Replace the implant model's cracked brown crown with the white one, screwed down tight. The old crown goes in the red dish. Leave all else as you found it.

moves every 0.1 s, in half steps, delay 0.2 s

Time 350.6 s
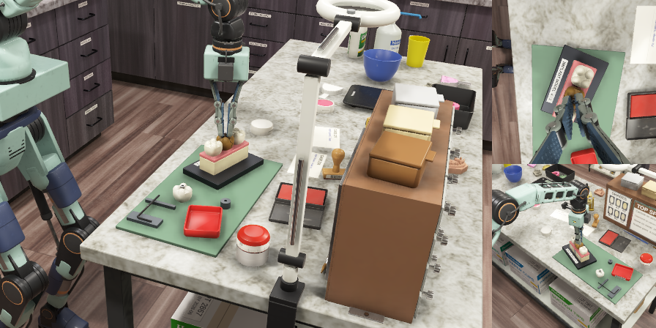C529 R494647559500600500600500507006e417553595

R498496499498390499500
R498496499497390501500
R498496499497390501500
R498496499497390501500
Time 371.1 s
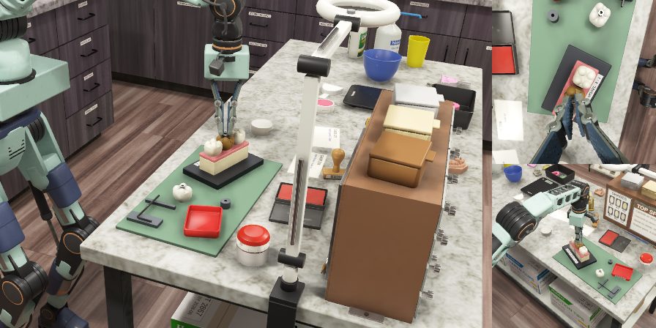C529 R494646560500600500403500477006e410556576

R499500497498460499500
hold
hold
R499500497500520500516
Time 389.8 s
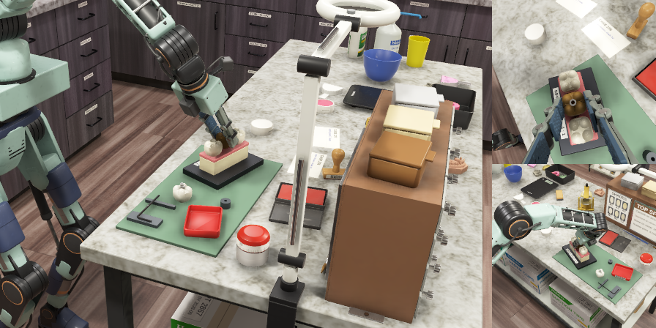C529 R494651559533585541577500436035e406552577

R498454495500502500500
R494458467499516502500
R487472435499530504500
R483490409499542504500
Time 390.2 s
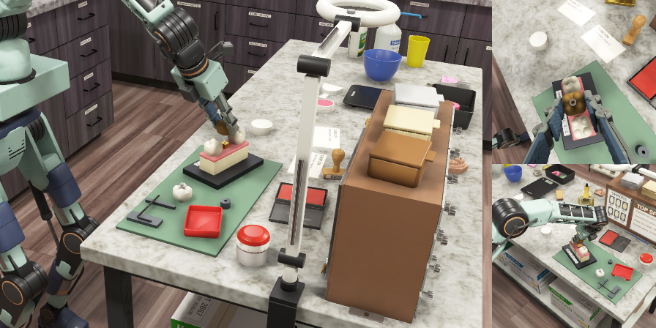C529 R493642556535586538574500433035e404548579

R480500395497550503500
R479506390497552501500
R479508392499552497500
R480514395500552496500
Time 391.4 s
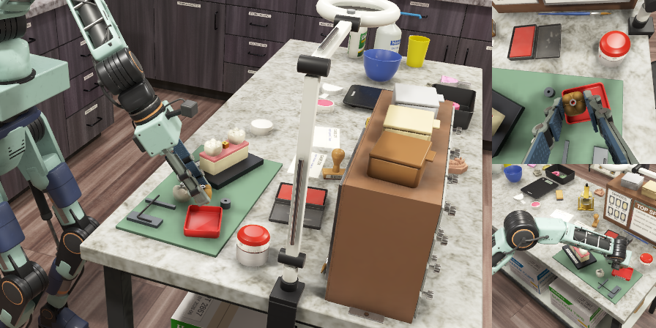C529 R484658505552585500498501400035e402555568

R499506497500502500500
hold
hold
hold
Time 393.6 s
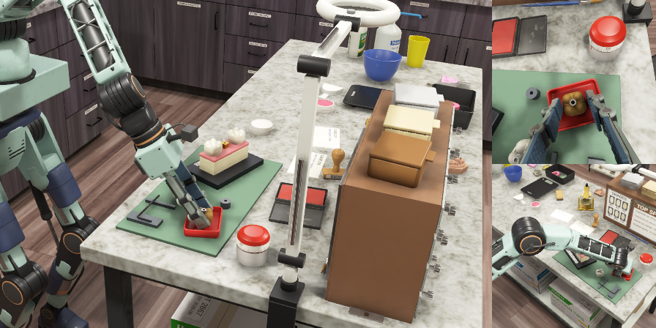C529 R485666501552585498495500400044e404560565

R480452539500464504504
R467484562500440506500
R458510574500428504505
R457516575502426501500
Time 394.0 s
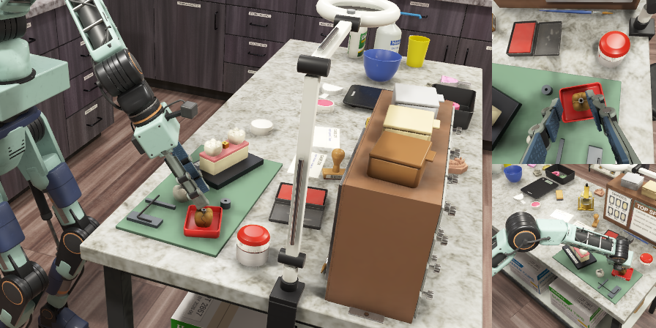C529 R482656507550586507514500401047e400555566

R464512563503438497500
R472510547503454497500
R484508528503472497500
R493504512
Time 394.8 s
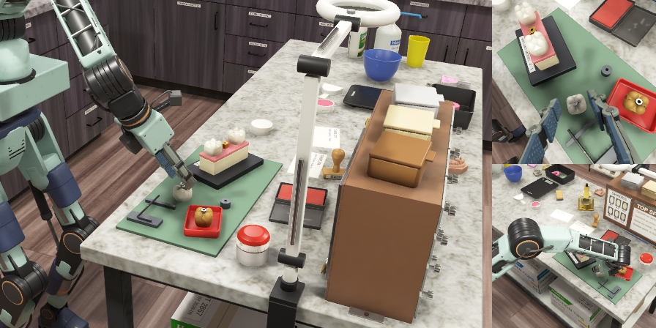C529 R472658524540585534565500424049e397557562

R503524503
R506534502
R504534501
R502532501
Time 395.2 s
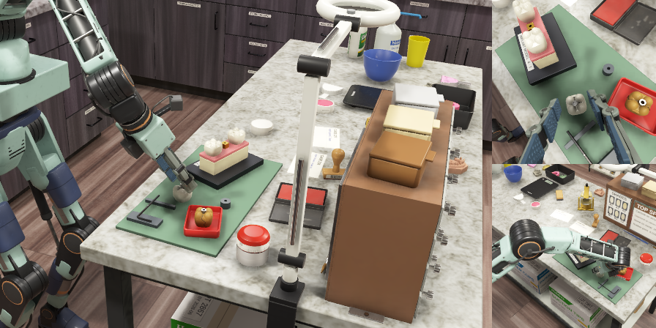C529 R472662525539585535566500425049e397558561

R500524500
R500514500
hold
R500500500
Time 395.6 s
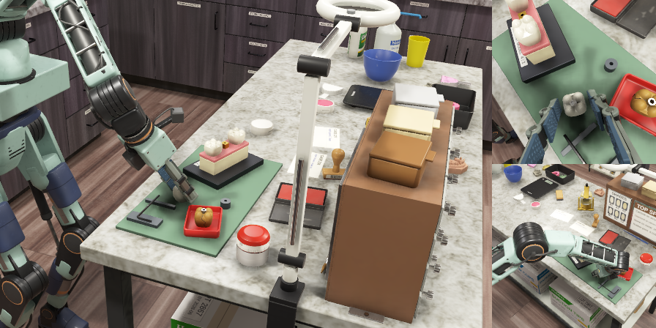C529 R473668525539585535566500425049e399562559

R500498500500498500460
R500500500500498500460
R500500500500500500460
R500500500500500500460
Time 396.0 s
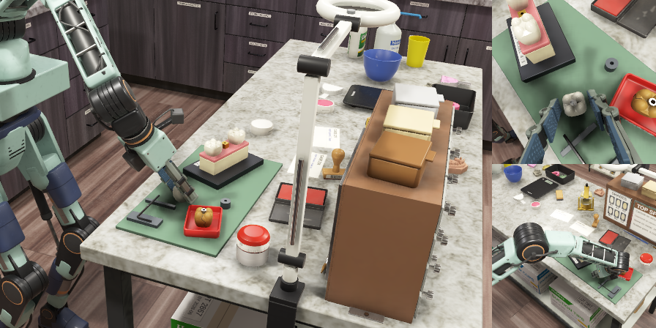C529 R473668525539585535567500426043e399562559

R500498500500500500490
R500500500500500500490
R500500500500500500490
hold
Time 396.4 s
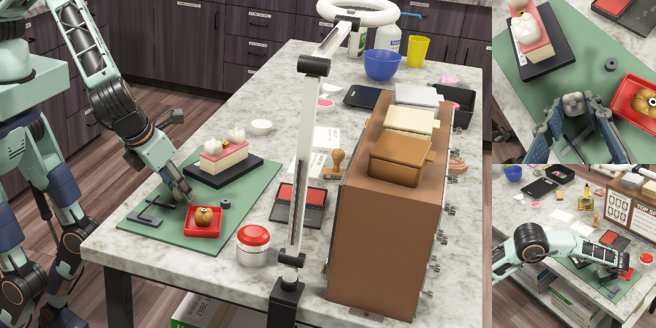C529 R473668525539585535567500425036e399562559

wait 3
R500480500
R500458500
R499432502
R501414503
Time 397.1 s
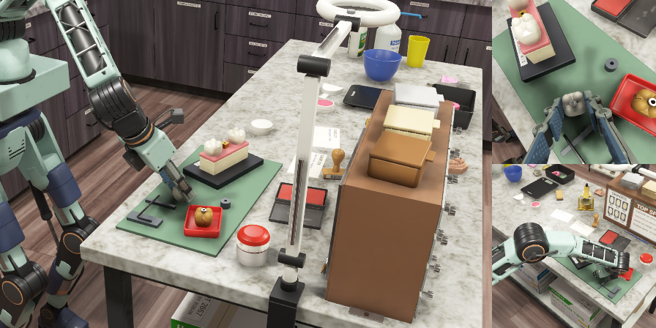C529 R473667525539585535567500425035e399561560

R507402514
R518406531502496501500
R537440558501492503500
R555474582500488500500
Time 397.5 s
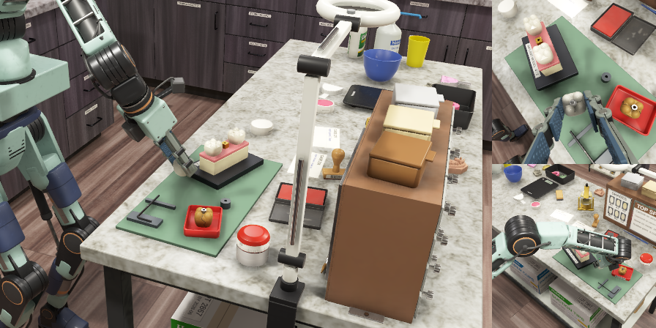C529 R473649526539585535566500425035e396553565

R563496596500486500500
R558500597500488500500
R556502587501490498500
R550502578501490498500
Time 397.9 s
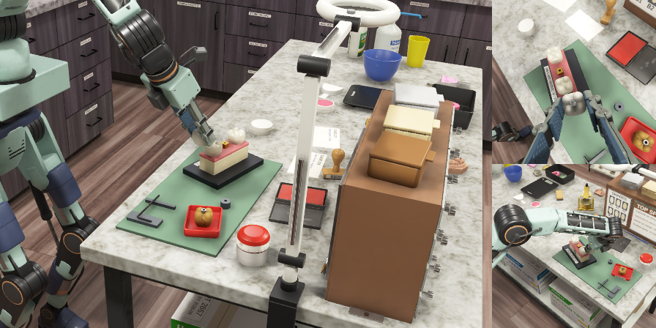C529 R483641542536585538572500431035e400549573

R533512552500492500500
R516518526
R505514509
hold
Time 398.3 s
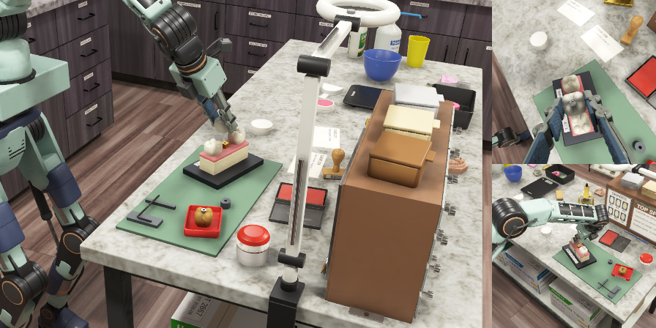C529 R493643558533586540577500436035e404549579

hold
hold
R501510498
R501522498
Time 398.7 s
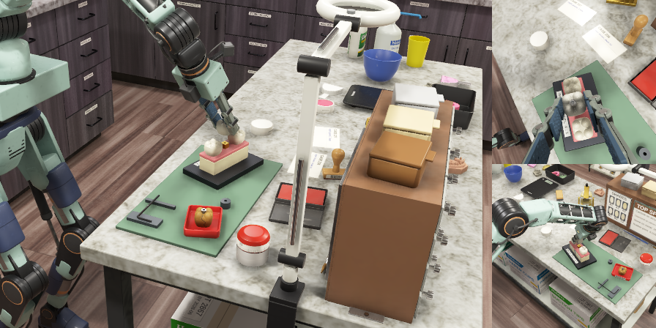C529 R494644559533585540577500436035e405549579

R500528500
R498522499
R500512500
hold
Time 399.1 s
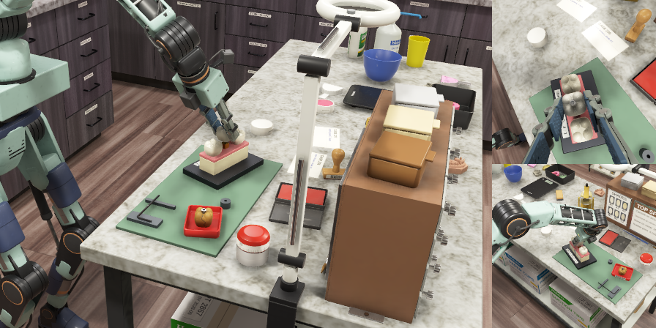C529 R494649559533585540577500436035e406551578

hold
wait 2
R498502499
R498506499
R500510500
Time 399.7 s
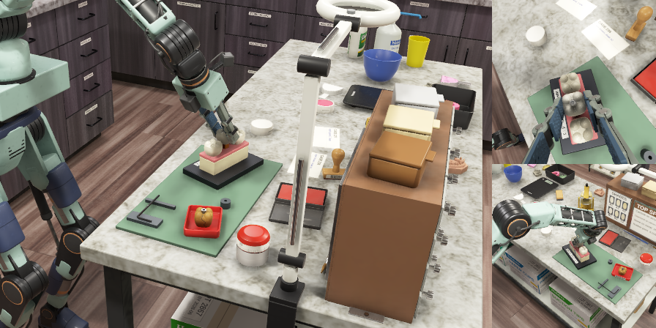C529 R494650559533585540577500436035e406551577

R500510500
R500508500
R500508500
R500510500
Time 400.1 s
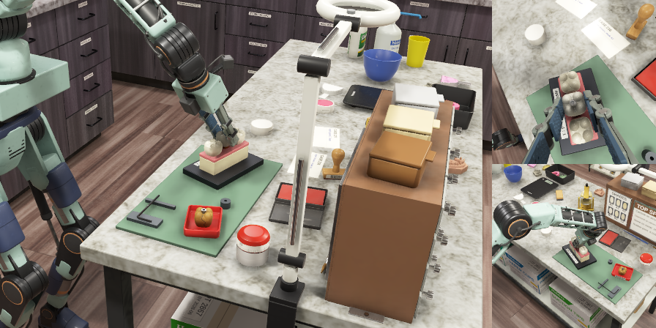C529 R494652559533585540577500436035e407552577

R500510500
R498512499500498500490
R498496499500500500490
R498494499500502500490
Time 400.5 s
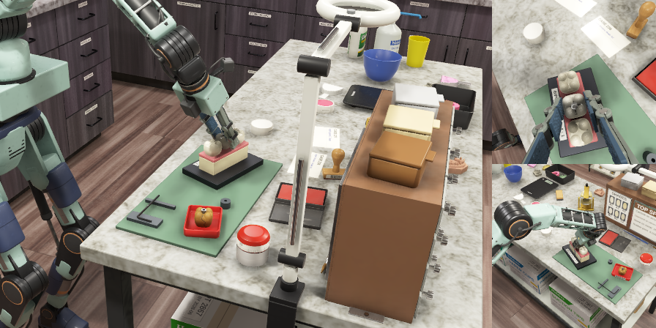C529 R494653559533586540577500436036e407553577

R498494499500500500490
hold
hold
hold
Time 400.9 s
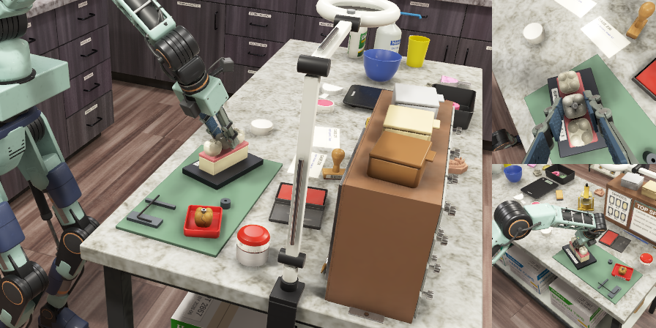C529 R494653559533585540577499436035e407553577

R498500499
R496504499502500501500
R496508499
R498510499
R496510499
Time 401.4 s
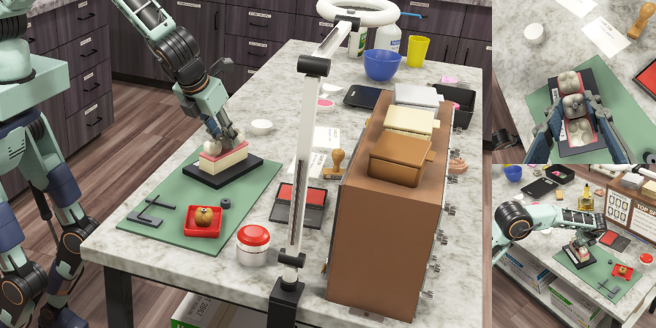C529 R494653559533585541578500437035e407553576

R498500499500500500500
hold
hold
hold
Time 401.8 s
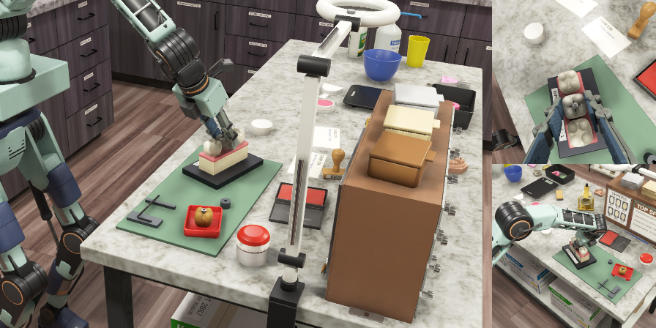C529 R494653559534585541578500437035e407553576

hold
hold
R498500499499500502510
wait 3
R500492500
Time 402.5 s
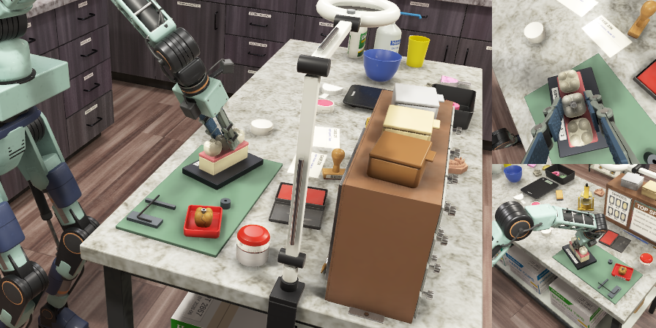C529 R494654559533585541578500437046e407553576

R499472502
R499456502495490496500
R500456500483466489500
R502470501471440480497
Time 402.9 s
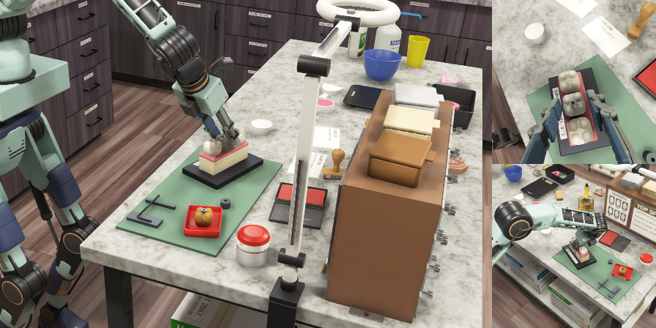C529 R494651559533585541578500437046e407552577

R502486501463422474500
R500496500460410471495
R500498500459406473500
R500500500461406474500
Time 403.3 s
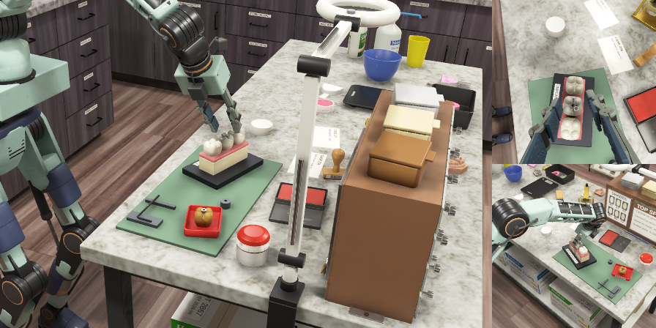C529 R494644559530588537594479473043e405549578

R502500501462402476500
R500498500464402477496
R500498500465402480500
R500498500465400480500
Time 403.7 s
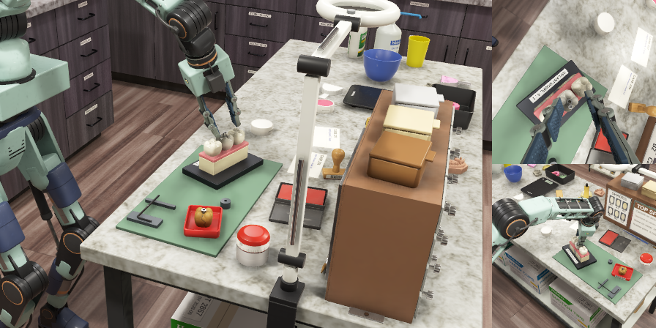C529 R494644559524592531579463548041e404549578

R501500503468400483500
R499500502469400485497
R500500500471398486500
R500498500473398487500
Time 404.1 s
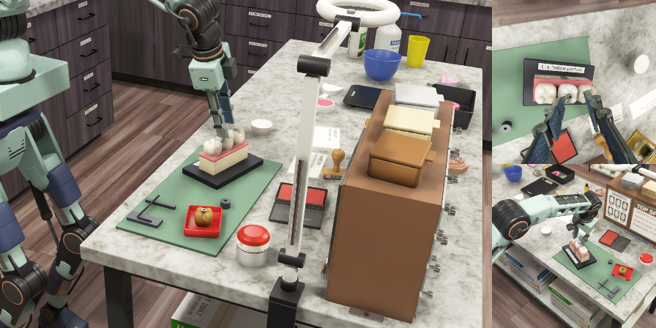C529 R494644559518596523508475597035e404550577

R500498500474398490500
R500498500475396492496
R502500501477396493500
R502500501479394494500
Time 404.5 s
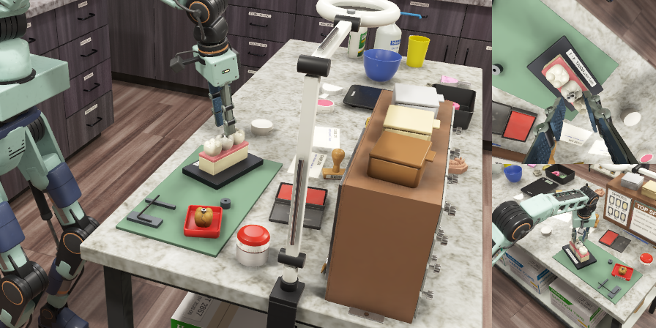C529 R494643559513598517444493582034e404551576

R499500502480394496500
R500498500481396499496
R500498500482394501500
R500500500484398502500
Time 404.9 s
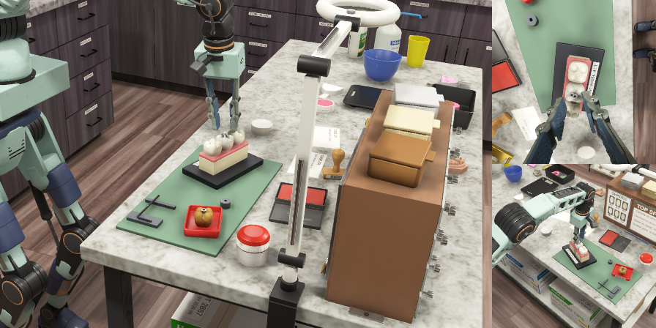C529 R494643559507599510402506518030e406553574

R499500502488404504500
R499500502491416505500
R502500501494438504500
R500500500495460502497
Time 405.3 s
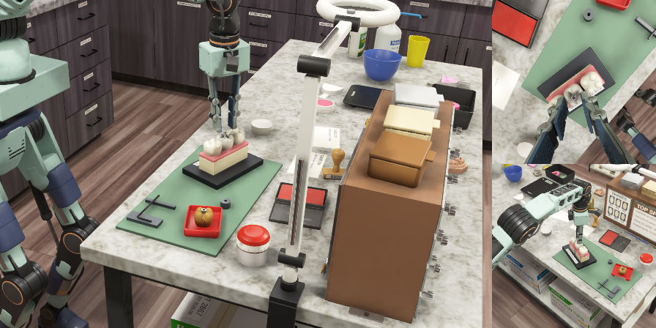C529 R494643559501600503416503445026e408556574

hold
R500498500500496500500
hold
hold
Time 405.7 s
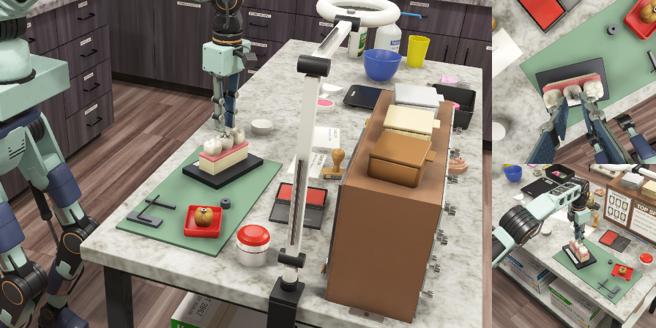C529 R494643559499600500439499421023e409557574

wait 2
R500502500500500500494
R500508500
R499512502
R500512500
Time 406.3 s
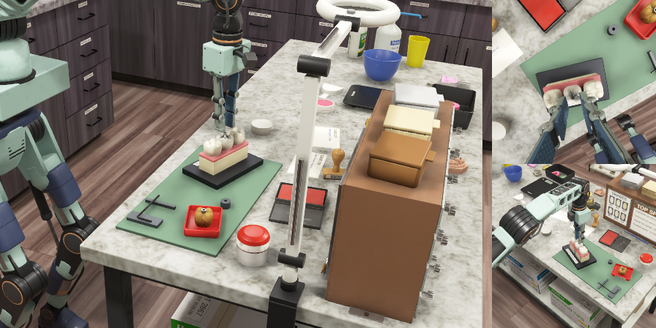C529 R494643559499600500439499421022e409557574

R500510500
R500512500
R500512500
R500512500
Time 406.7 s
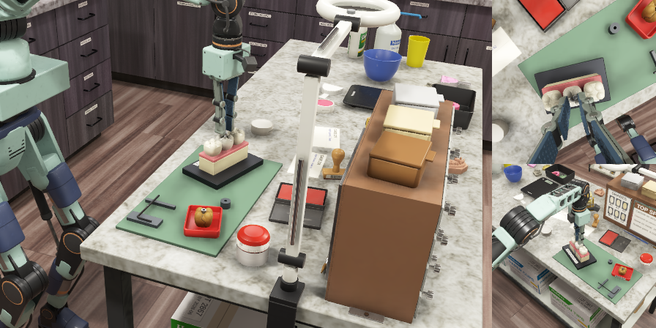C529 R494645559499600500439499421017e409558573

R500512500
R500512500
R500510500
R500500500
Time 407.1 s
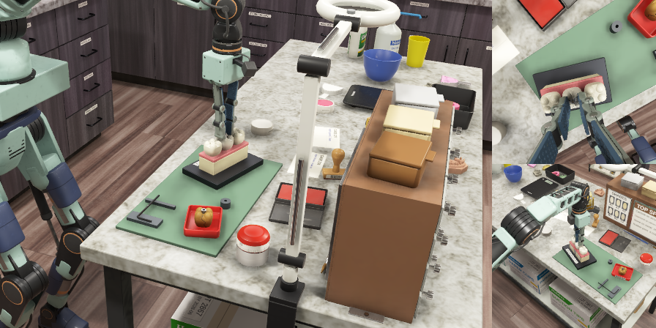C529 R494648560499600500439499421017e409559573

hold
hold
hold
hold
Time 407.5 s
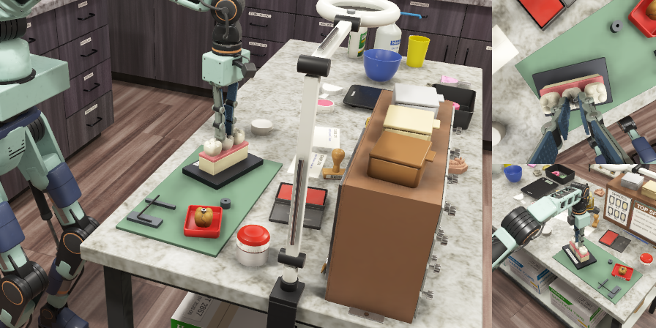C529 R494648560499600500439499421017e409559573

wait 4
R503492499
R503484499501500498483
hold
R500496500
hold
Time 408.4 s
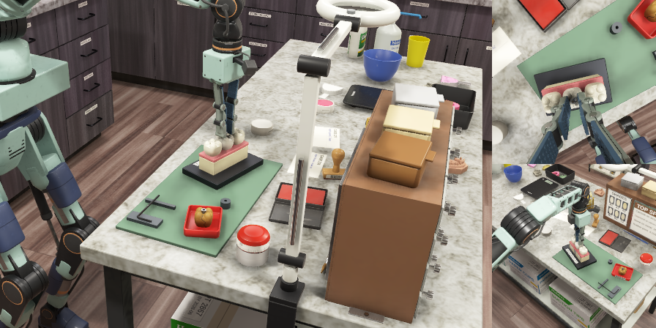C529 R494646559500600500439500421008e409558573

hold
hold
hold
hold
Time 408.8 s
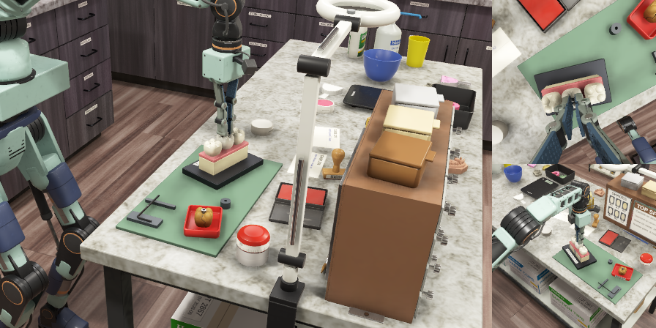C529 R494646559500600500439500421006e409558573

R501500503500512500500
R501500503500528500500
R500502504502560501500
R500502504503592499500
R500502504503606499500
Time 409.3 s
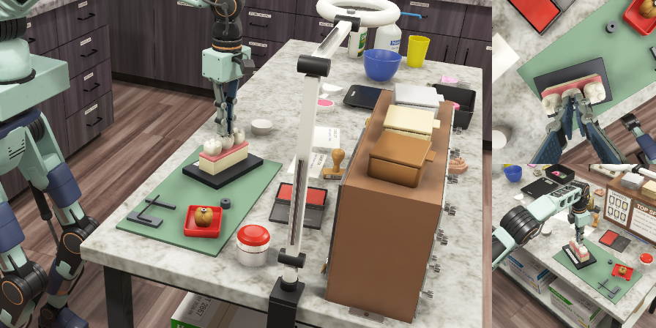C529 R494646559500600499432499427006e409558574

R499502504503610499500
R499502504504610500500
R499502504504610501500
R497502503504610501500
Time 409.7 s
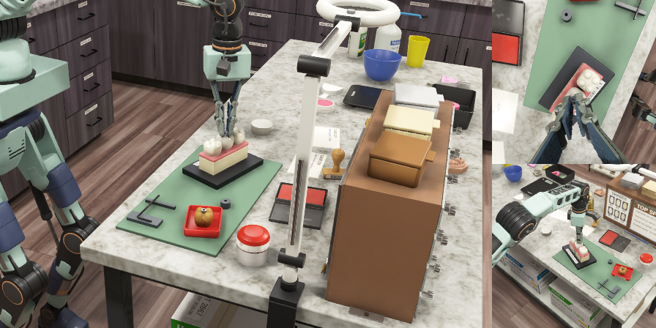C529 R494646559500600499400500490006e410555578

R496502505502610501500
R494502504502612501500
R494502504504610501500
R493502506504612501500
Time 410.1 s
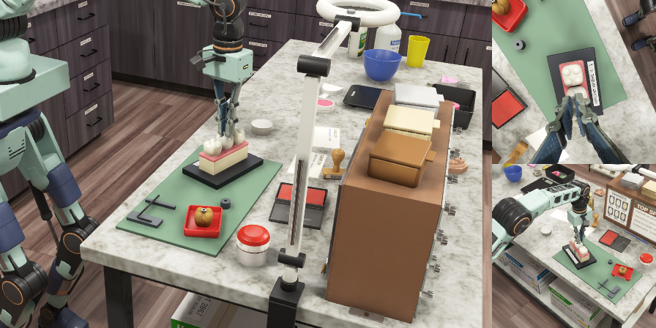C529 R495646559501600499424501565007e412554582

R494502509504610501500
R494502510504608501500
R496502511506610500500
R495502513506610500500
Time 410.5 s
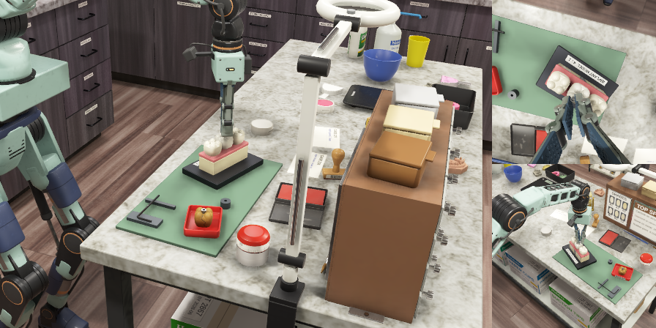C529 R495646558501600498495502600006e414553587

R497502514506610500500
R499502514504608500500
R500502515504610500500
R500502515504610500500
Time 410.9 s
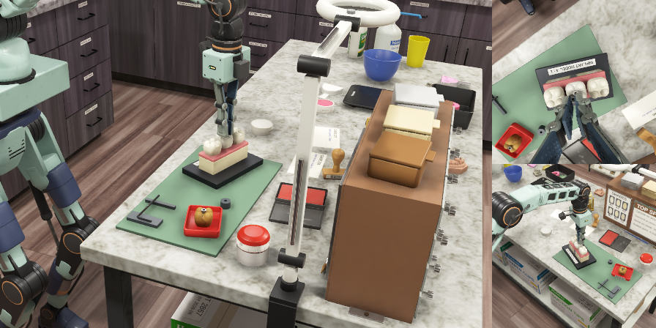C529 R494646557500600499569501573006e416553591

R500502515505608498500
R503502514505610498500
R501502513504608500500
R500504511504608500500
